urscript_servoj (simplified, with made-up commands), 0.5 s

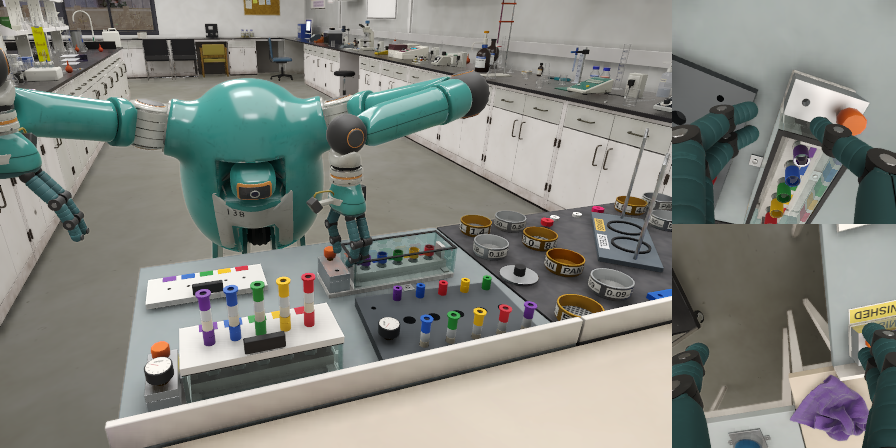R joints 117 76 -66 82 101 -107 -54, 553 -316 238, 1 0 -100, 0 100 0, 126, tips 0 -75 146, 12 74 147, -12 74 147. L joints 123 76 -89 122 -78 80 -85, 434 184 103, 2 0 -100, -91 -40 -2, 44, tips 0 31 145, 12 -30 147, -12 -30 147. Torso joints 389. Camera 1217 45 527, -90 14 -41, 15 99 1
right: servoj([2.0449, 1.3323, -1.1453, 1.4369, 1.7713, -1.8739, -0.9512])
right: rq_move(0)
right: set_thumb([0.000, -0.075, 0.146])
right: set_index([0.012, 0.074, 0.147])
right: set_middle([-0.012, 0.074, 0.147])
left: servoj([2.1425, 1.3283, -1.5482, 2.1379, -1.3649, 1.3931, -1.4808])
left: rq_move(166)
left: set_thumb([0.000, 0.031, 0.145])
left: set_index([0.012, -0.030, 0.147])
left: set_middle([-0.012, -0.030, 0.147])
set_torso([0.389])

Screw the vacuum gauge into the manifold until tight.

right: servoj([2.0418, 1.3317, -1.1464, 1.4373, 1.7712, -1.8716, -0.9515])
left: servoj([2.1588, 1.3039, -1.5905, 2.0522, -1.3563, 1.3935, -0.8193])
left: set_index([0.012, -0.029, 0.147])
